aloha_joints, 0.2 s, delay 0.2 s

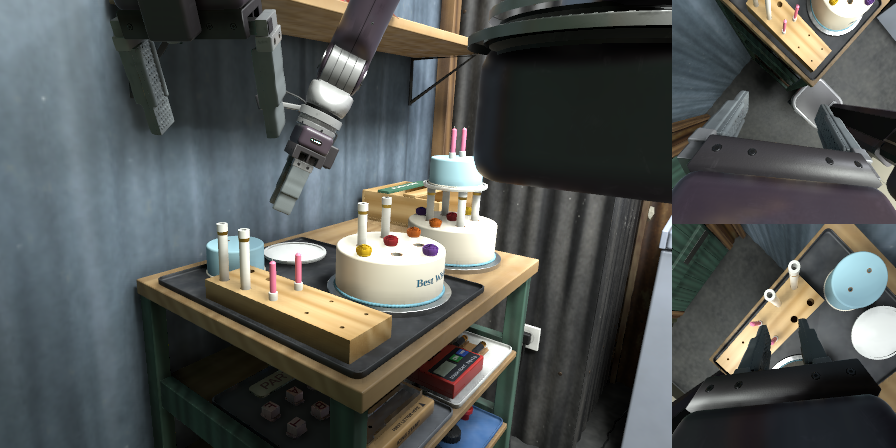R joints -14 44 27 81 -117 -19 -99, 530 -5 174, 24 35 -91, 82 -57 -1, 40. L joints 29 7 20 130 -128 -32 -132, 342 236 312, 23 -35 -91, -83 -55 0, 94. Torso joints 903. Base. Camera -9 472 323, 64 -72 -25, -75 -67 2
[0.502, 0.118, 0.350, 2.266, -2.227, -0.561, -2.310, 1.00, -0.247, 0.760, 0.480, 1.413, -2.048, -0.325, -1.735, 0.43, 0.903, 0.000, 0.000, 0.000]

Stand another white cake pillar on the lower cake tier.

[0.503, 0.117, 0.350, 2.267, -2.227, -0.562, -2.311, 1.00, -0.351, 0.938, 0.311, 1.343, -2.199, -0.307, -1.483, 0.43, 0.903, 0.000, 0.000, 0.000]
